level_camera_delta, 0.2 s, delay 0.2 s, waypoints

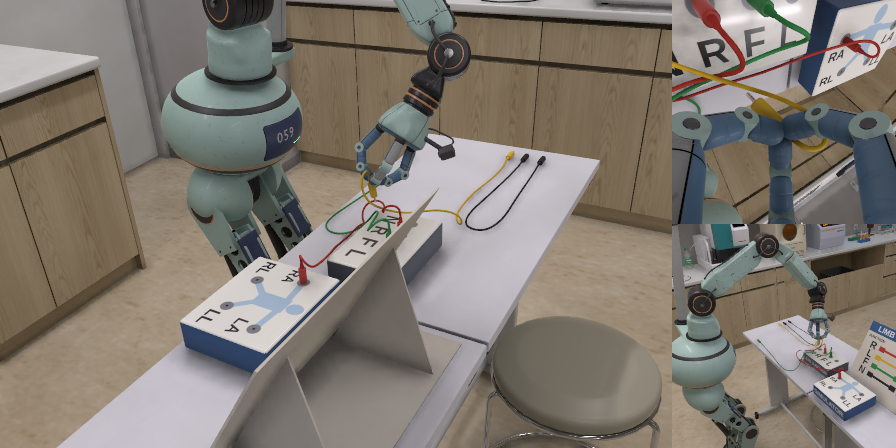R 27 522 1067, -58 77 -27, -68 -64 -36, 2, tips 0 -9 130, 8 2 133, -9 2 133. Base. Camera 1417, -3 49 87, 100 6 0

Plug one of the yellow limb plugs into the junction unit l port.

R500521416486506516498t500503499i488496492m512497492 B500500500
